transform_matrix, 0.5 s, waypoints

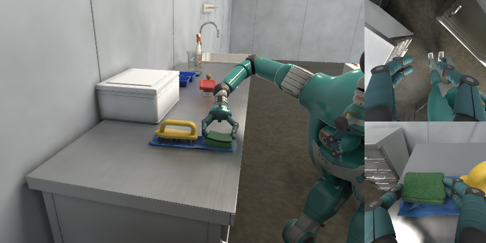R 424 -281 39, 57 70 -43, 78 -63 0, 78, tips 0 -52 145, 12 43 147, -12 44 146. L 400 159 137, 1 0 -100, -17 -98 0, 50, tips 0 34 145, 12 -33 147, -12 -32 146. Camera 982 408 462, -47 -79 -39, -86 51 0
right matrix: 0.270 0.778 0.568 0.424 0.335 -0.629 0.702 -0.281 0.903 0.000 -0.430 0.039; gripper: 0.078; thumb: 0.000 -0.052 0.145; index: 0.012 0.043 0.147; middle: -0.012 0.044 0.146
left matrix: 0.985 -0.175 0.014 0.400 -0.175 -0.985 0.000 0.159 0.014 -0.003 -1.000 0.137; gripper: 0.050; thumb: 0.000 0.034 0.145; index: 0.012 -0.033 0.147; middle: -0.012 -0.032 0.146

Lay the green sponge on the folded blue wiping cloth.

right matrix: 0.271 0.777 0.568 0.425 0.335 -0.629 0.701 -0.282 0.902 0.000 -0.431 0.037; gripper: 0.102; thumb: 0.000 -0.060 0.146; index: 0.012 0.058 0.147; middle: -0.012 0.059 0.146
